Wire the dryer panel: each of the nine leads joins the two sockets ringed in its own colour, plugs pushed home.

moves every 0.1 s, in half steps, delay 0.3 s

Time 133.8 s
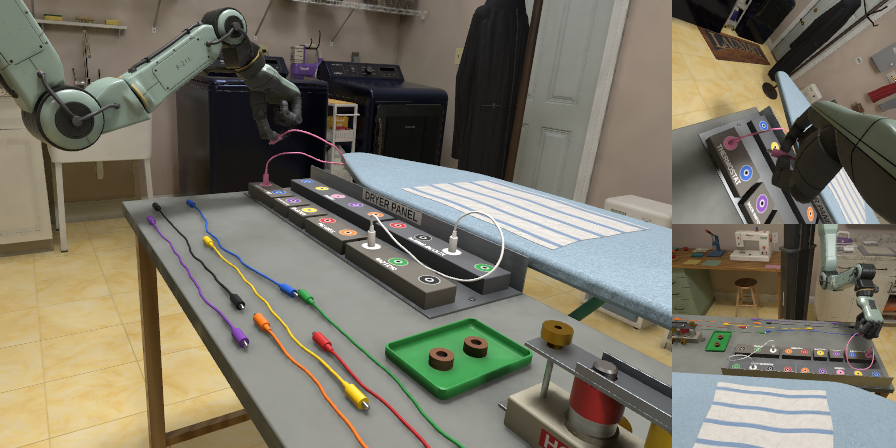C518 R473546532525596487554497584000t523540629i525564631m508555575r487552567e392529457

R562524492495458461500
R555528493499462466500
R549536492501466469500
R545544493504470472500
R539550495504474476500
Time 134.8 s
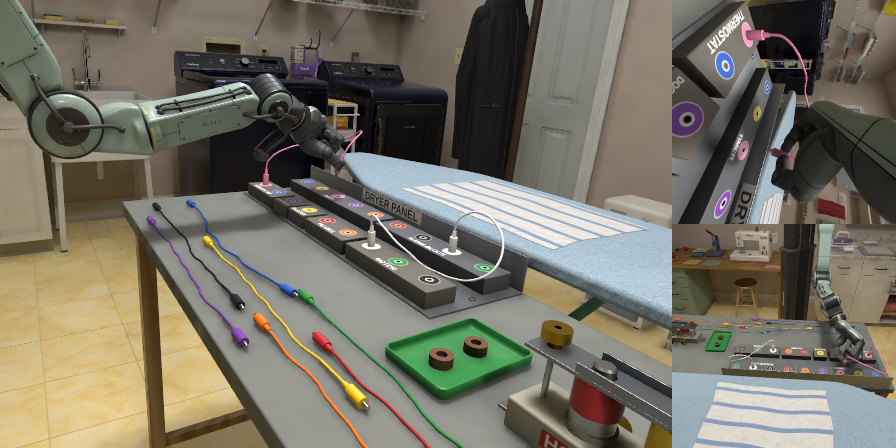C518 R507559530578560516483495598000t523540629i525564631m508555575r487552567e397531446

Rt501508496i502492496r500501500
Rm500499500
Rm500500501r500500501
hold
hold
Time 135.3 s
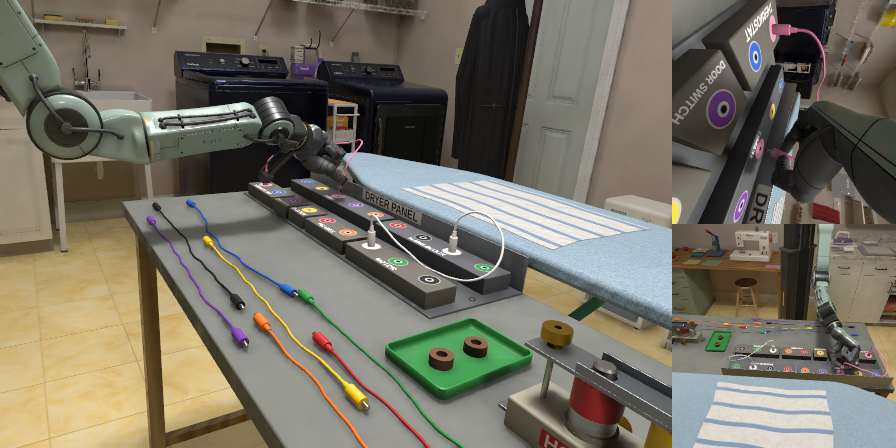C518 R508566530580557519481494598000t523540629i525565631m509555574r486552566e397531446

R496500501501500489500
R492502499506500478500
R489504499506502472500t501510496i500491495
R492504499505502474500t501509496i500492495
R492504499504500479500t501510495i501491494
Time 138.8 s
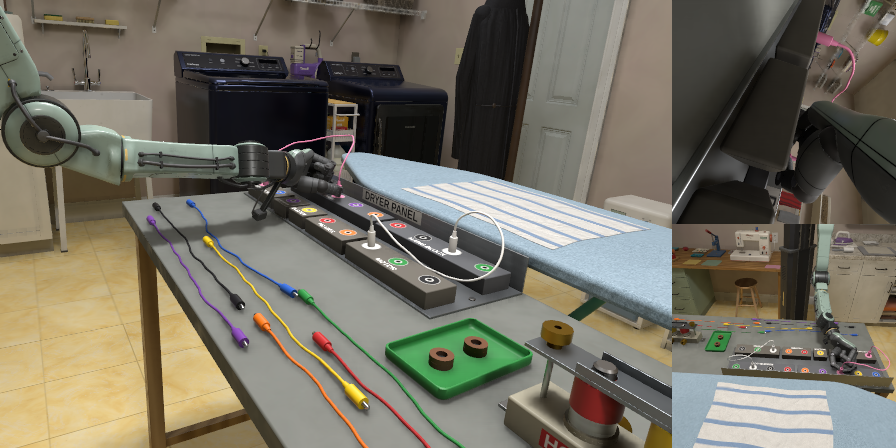C518 R506571529591534522480490597000t518542628i525565632m508555575r487551567e391534443

R501502502
R501496502498500501500
R501494502
R501494502
hold
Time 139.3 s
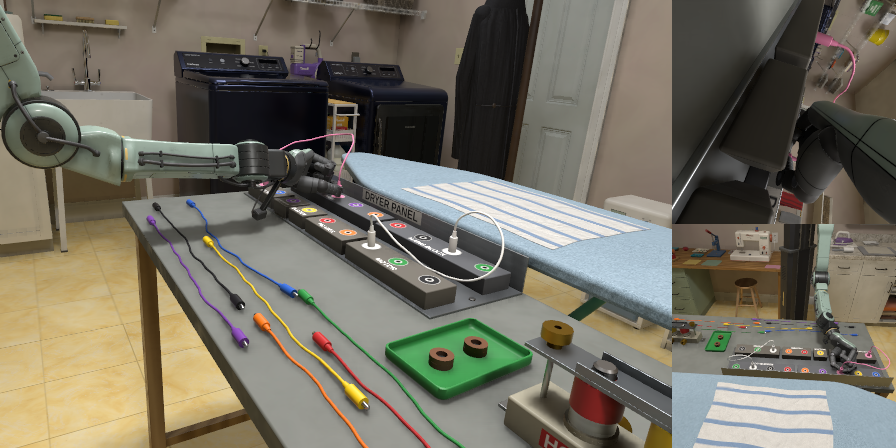C518 R506572529591535522480490598000t518542628i525565632m508555575r487551567e390534442

hold
R501500502t505522487i505478484
R501504502t502508496i502492495
Rt500499500i500500501
Ri500501500
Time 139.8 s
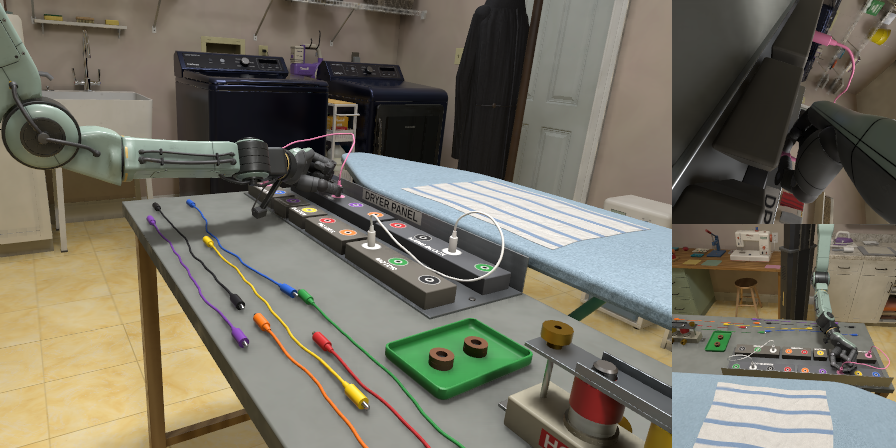C518 R506571529591536522480491598000t519542629i525565632m508555575r487551567e390534442

Rt500499500i499501500
R500504500t501499500i500501500
R493500498t501497500i500503500
R484492495t502494500i499508499m500499504r500499503
R468484492500502503500t502492501i498512498m500498508r500497507
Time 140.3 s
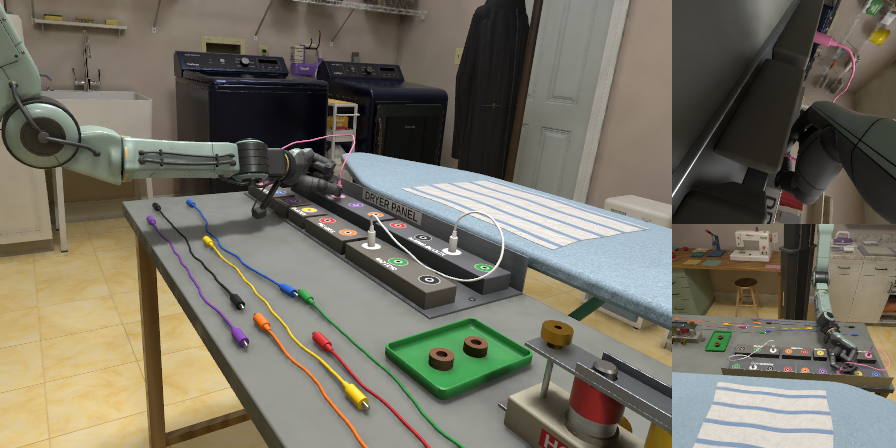C518 R506571529591535522480490598002t518540629i525566632m508555575r487551567e390534442

R460480488498504504500t502491500i498512498m500498509r500497508
R466480486499506508500t502491500i499510499m499499509r500498507
R473484485499508511500t500490501i499509500r500500505
R481488485497512515500t500494500m500500504r500500504
R487490483498514520500t500498500
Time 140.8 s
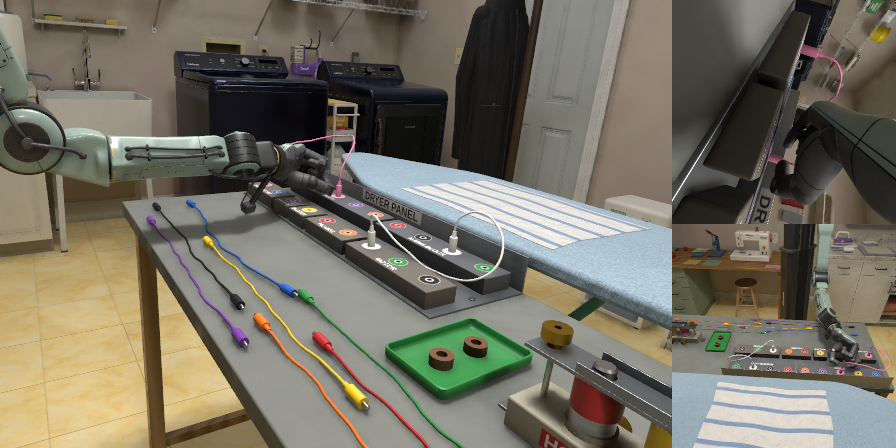C518 R499568527590538520483491598017t521530629i523580630m508552584r487548575e382537439

R490492480497516522500
R490494477498520527500t501502500
R492496473500526530500
R495498471500530533500
R495498464504534535500
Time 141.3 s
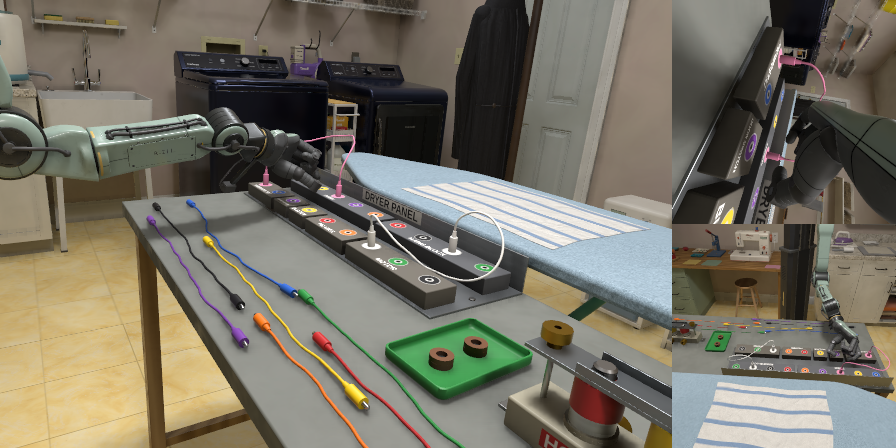C518 R495566522585552509495491599027t522523629i522587631m508552589r487548580e379538437

R494498456508540537500
R493502452509546538500
R493502445512554539500
R494502436517560538500
R493502429521566534500
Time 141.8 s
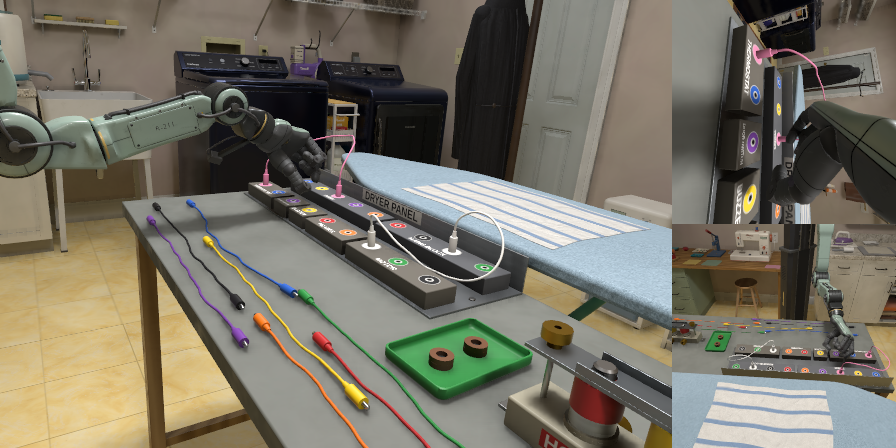C518 R492567510561578487531491595026t522525629i522587631m508552589r487548580e381537439

R491502423524570532500
R489504417526576528500
R489506415530580522500
R488506413532580516500
R486506410531582511500
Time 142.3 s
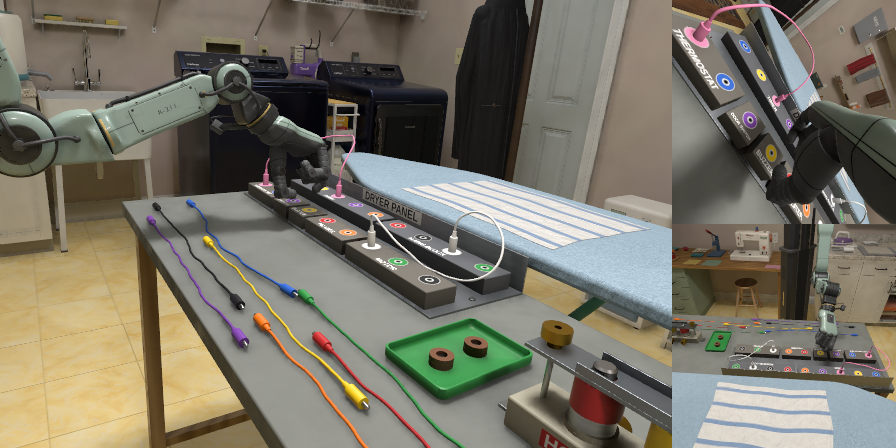C518 R488568491521596480582494557026t522525629i522587631m508552589r487548580e382537437

R484506411532582506500
R483506412530582500500
R483508412528582496500
R484508411525582493500
R484510414521582488500
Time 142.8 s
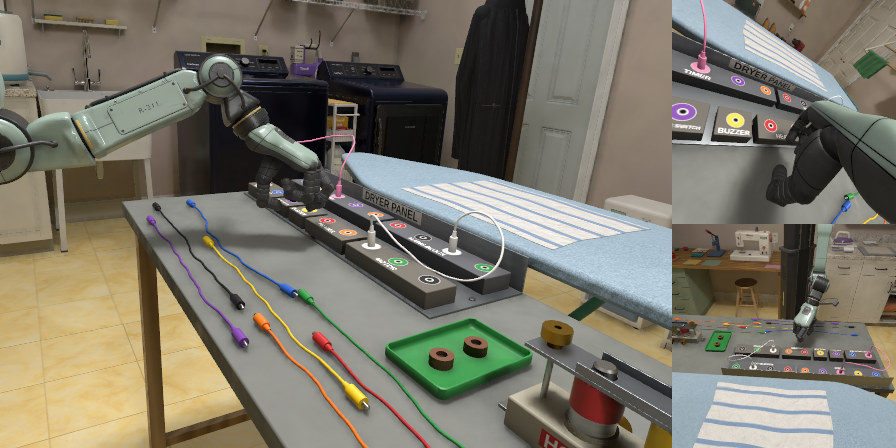C518 R484569469503600502599498490026t522525629i522587631m508552589r487548580e377539432

R484510417517582487500
R484510417515580486500
R484512414512582486500
R484514414509582485500
R486514420506578488500
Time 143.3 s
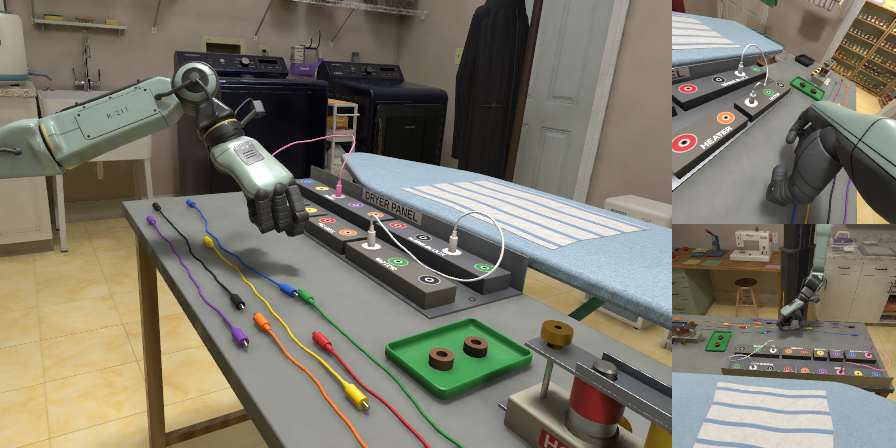C518 R480571446520596518563501422026t522525629i522587631m508552589r487548580e368540427

R488516429503570490500
R490514442501556494500
R494512456500542497500
R496508472500528500500
R498506484498514501500
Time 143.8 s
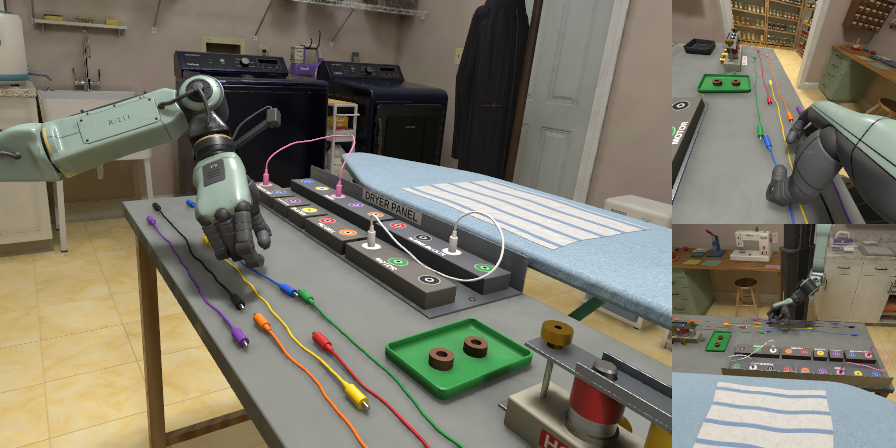C518 R476574421542591500489505401026t522525629i522587631m508552589r487548580e371540427

R499502493500506500500
hold
hold
hold
hold
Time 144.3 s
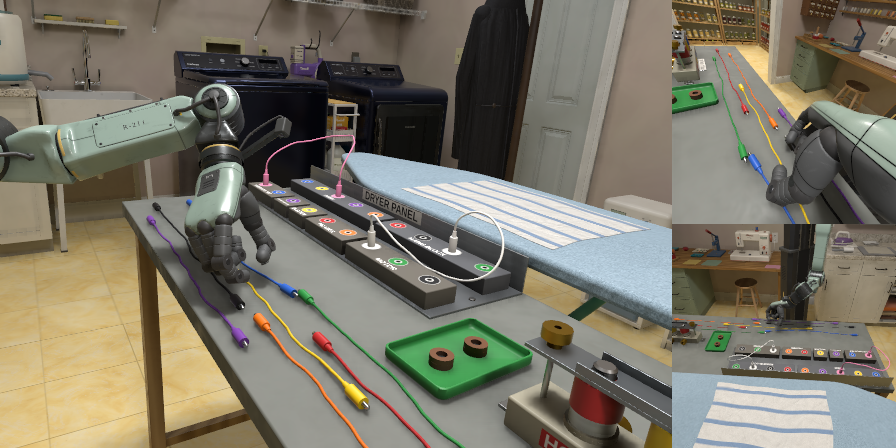C518 R475575415543590493471506405026t522525629i522587631m508552589r487548580e374539428

R510506503498506501500t500504500i501497500
R518512504497516502500t500505500i501495500
R529518508494526502500t500505500i501495500
R537524509494532502500i500495500
R537528509497532502500t500502500i500495500
R532528508497528502500i500495500
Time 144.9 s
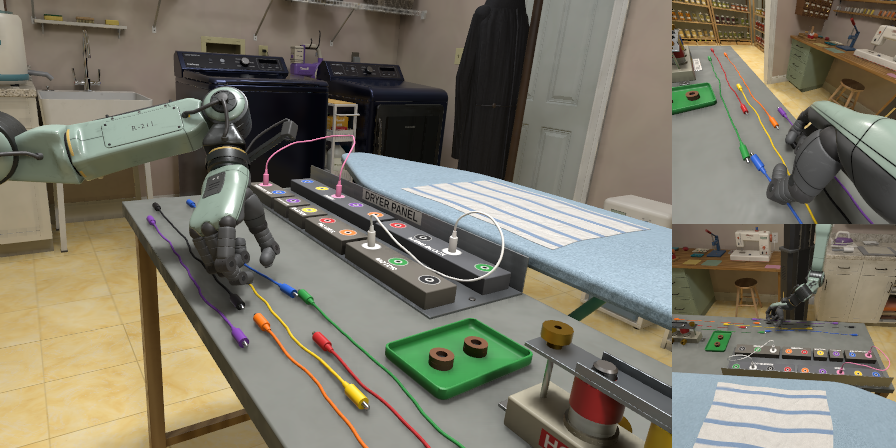C518 R477577415541590489465505406022t523528629i523585631m508552589r487548580e378538429

R521524504497520502500t500503500i501495500
R510516503500510503500t500503500i501495500
R501510502501504502500t500503500i501495500
Rt499503501i500495500
R500510497t499503501i500495500
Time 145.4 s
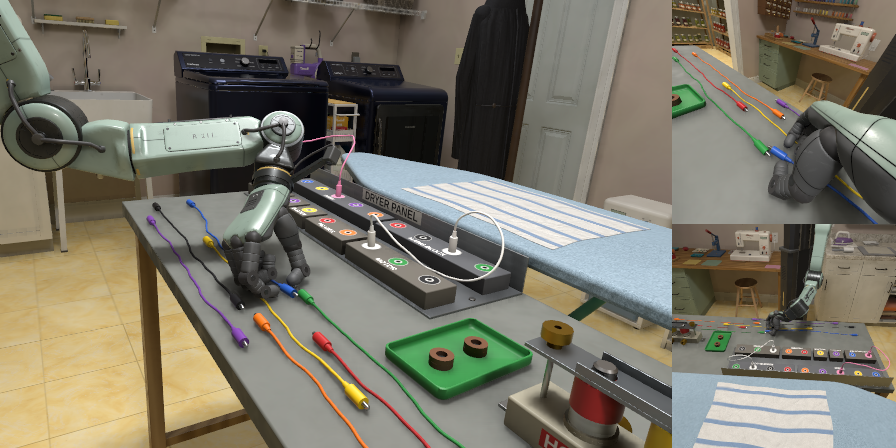C518 R486584417535590474442499419013t523532629i523577631m508552589r487548580e398532435

Rt499504500i500495500
Rt499504501i500495501
Ri500496501
Rt499499501i500501500
R499510498t500503498i501497497m500500499r500501499
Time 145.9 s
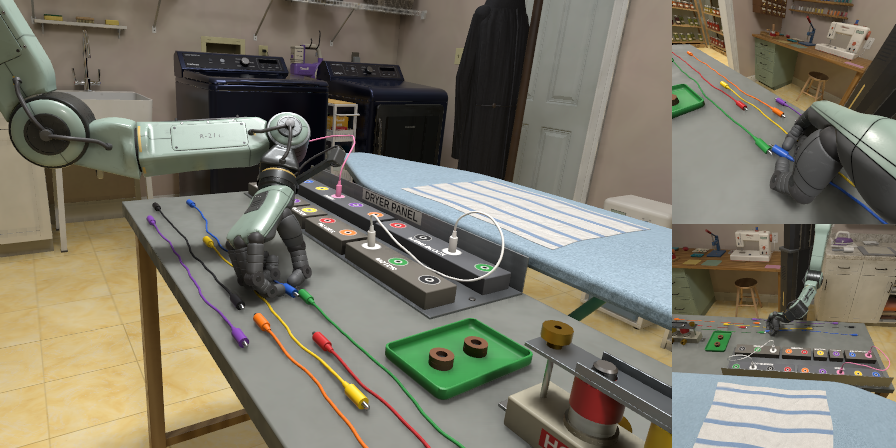C518 R486584417534590474440500420005t523537628i524569630m508552589r487548580e399532435

Rt500508496i501493495m500500496r500500496
Rt500510496i502490495
Rm500500496r500500496
Rt501510498m500500496r500500497
Ri501491496m500500496r500500497
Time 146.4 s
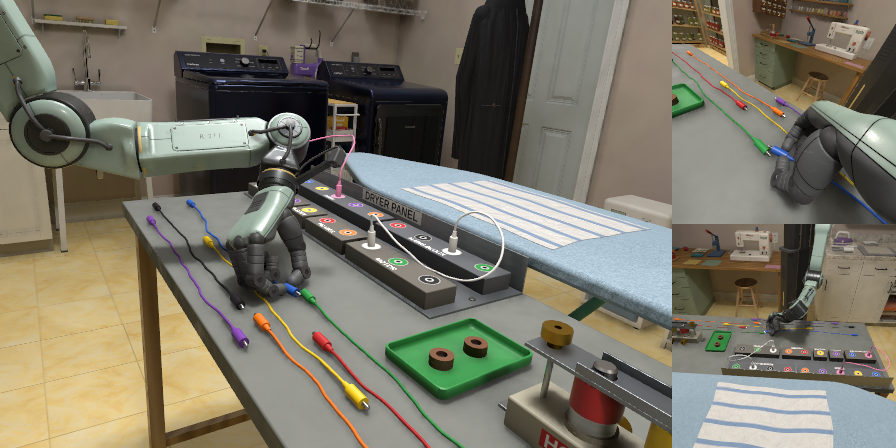C518 R486584417534590474440500420001t523539627i525566629m508552588r487549578e399532435

Rm500500496r500501497
Rm500500496r500501497
hold
R497504500500496500500t501514494i503487492m500501497r500501497
R497494500500490500500t501515494i503486492
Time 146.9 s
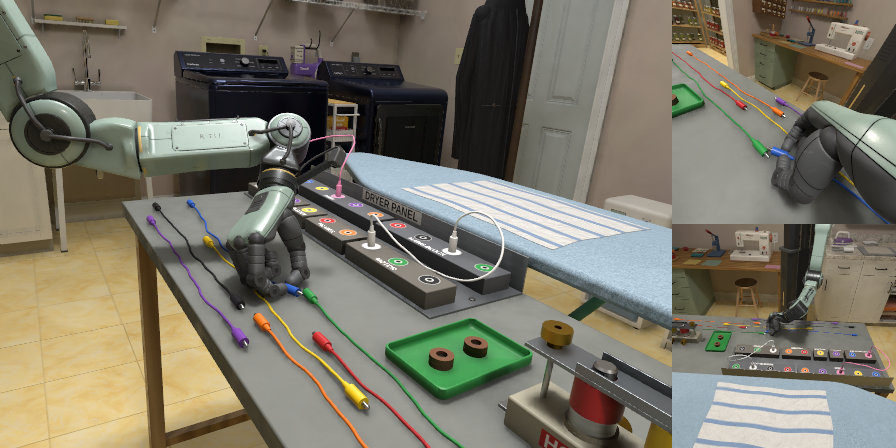C518 R486584417534590474440500420000t523540627i525565629m508552581r487549573e399532435

R498482507500480503500t501516493i503484491m500501498r500501498
R495470519501464504500t502514494i503485492m500501498r500501498
R493468536504446505500t502510496i502489494m500501498
R489470551503430508500t502508497i501492495r500502498
R489474564501420512500t502510496i502490494r500501499
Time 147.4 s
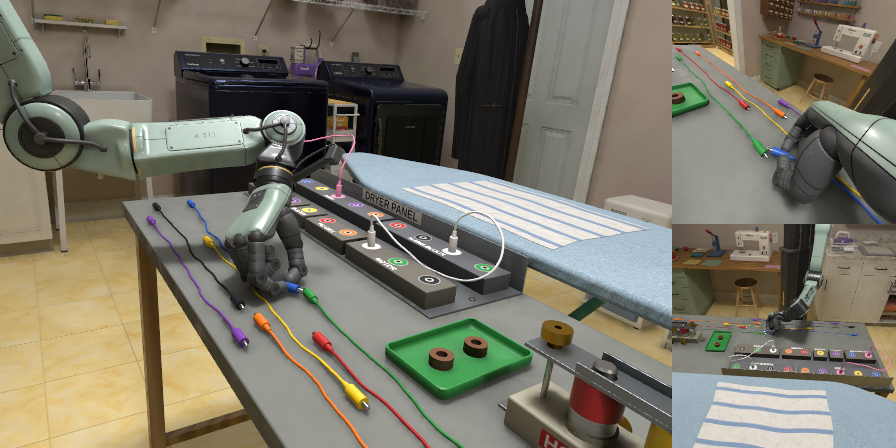C518 R486582418535591477446499416000t522541627i525565630m508553577r487550569e396533435

R488480573500416513500t502512495i502489493
R488484575497414515500t503514494i503487492r500500501
R490486576495412516500t503515493i503486491
R490486576493414518500t503517492i503484490
R491488573489418516500m500500501
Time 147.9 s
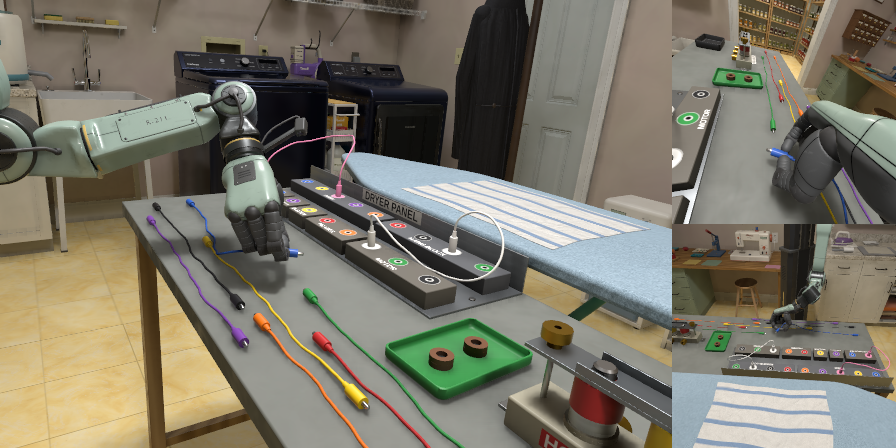C518 R483575436531595504518499402000t522541628i525565631m508554575r487552566e376539431

R491488573488420514500i503484490
R492488575487420513500
R492488575483420511500
R492488577478418507500
R491486580475416504500
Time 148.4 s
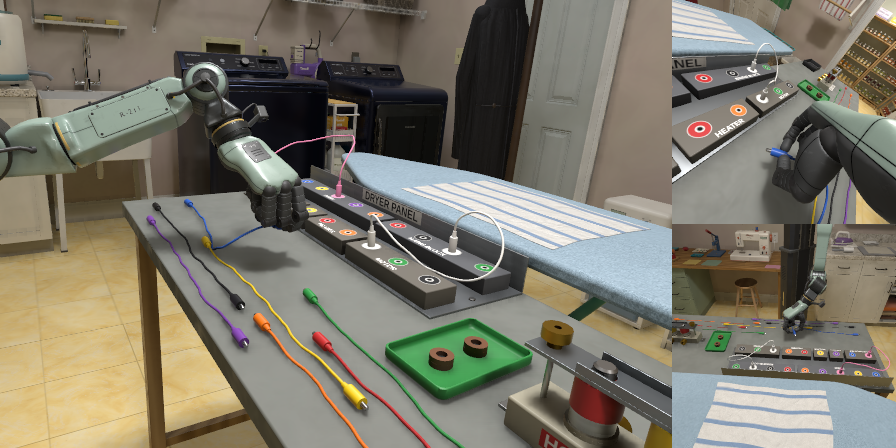C518 R480572455510599511578499438000t522541628i526565631m508554576r486552567e372539430

R490488579474416502500
R488488580473416498500
R487488581473416491500
R487488581472416486500
R486488579471418479500
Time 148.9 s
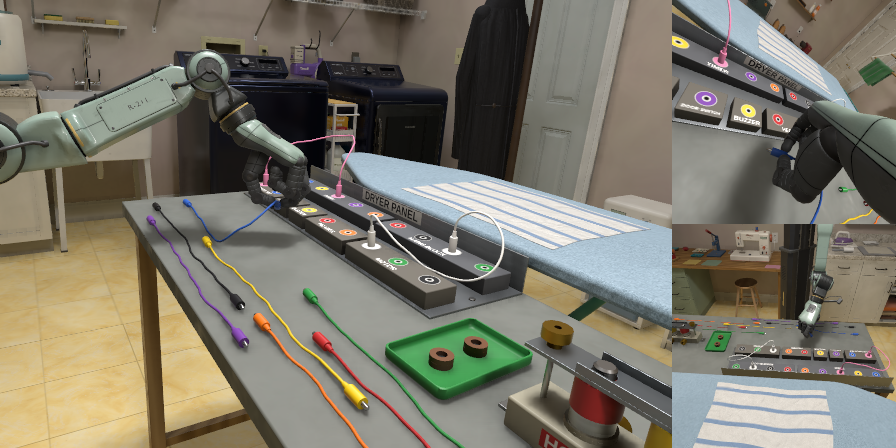C518 R477568475502600491599499512000t522541628i525565631m508554576r486552567e375539433

R487488578475420474500
R485490575477424467500
R485490569481428462500
R486492564487434460500
R487494558491438459500
